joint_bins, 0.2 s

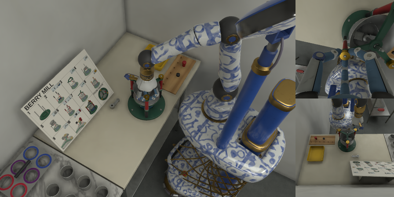R joints -38 5 2 119 1 56 135, 329 233 190, 0 1 -100, -8 -100 -1, 21, tips 0 -18 147, 16 10 146, -16 10 146. Torso joints 557. Base. Camera -158 788 1222, 38 -44 -82, -75 -66 1

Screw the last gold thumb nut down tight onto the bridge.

125 128 125 128 128 127 206 12 128 125 129 130 129 129 125 130 130 128 128 128 128
